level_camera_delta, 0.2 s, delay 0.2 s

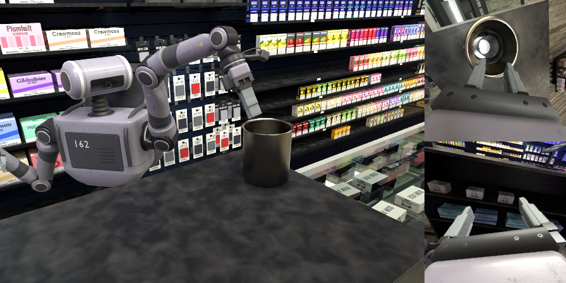R -823 477 1039, 58 7 -81, -75 -33 -57, 94. L 102 238 814, 36 88 -31, 4 -35 -94, 40. Camera 1626, -1 36 93, 100 3 0

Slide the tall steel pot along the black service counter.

R500500500 L490500496505530484500
